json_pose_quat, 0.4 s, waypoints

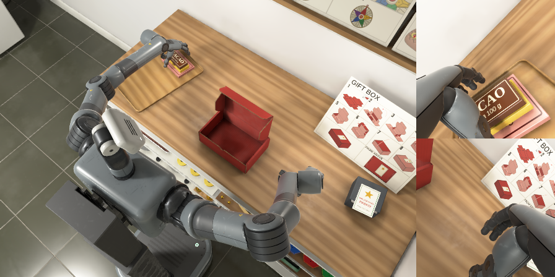R 439 -442 989, -17 0 -98, 98 -1 -17, 55, tips 17 11 124, 27 82 125, 6 83 124, -16 82 121. L 733 394 873, 0 0 -100, -96 28 0, 96, tips 17 20 119, 30 -113 119, 6 -114 120, -19 -112 118. Base. Camera -131 -463 2245, 37 30 -88, 58 -81 -3
{"right": {"position": [0.439, -0.442, 0.989], "rotation": [0.060, -0.706, -0.702, 0.064], "gripper": 0.055, "thumb": [0.017, 0.011, 0.124], "index": [0.027, 0.082, 0.125], "middle": [0.006, 0.083, 0.124], "ring": [-0.016, 0.082, 0.121]}, "left": {"position": [0.733, 0.394, 0.873], "rotation": [0.001, -0.600, 0.800, -0.001], "gripper": 0.096, "thumb": [0.017, 0.020, 0.119], "index": [0.030, -0.113, 0.119], "middle": [0.006, -0.114, 0.120], "ring": [-0.019, -0.112, 0.118]}, "base": [0.000, 0.000, 0.000]}

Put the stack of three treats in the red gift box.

{"right": {"position": [0.439, -0.441, 0.989], "rotation": [0.063, -0.705, -0.703, 0.059]}, "left": {"position": [0.732, 0.394, 0.864], "rotation": [0.001, -0.598, 0.802, 0.000], "thumb": [0.017, 0.020, 0.118], "index": [0.030, -0.111, 0.120], "middle": [0.006, -0.112, 0.121], "ring": [-0.018, -0.112, 0.118]}}
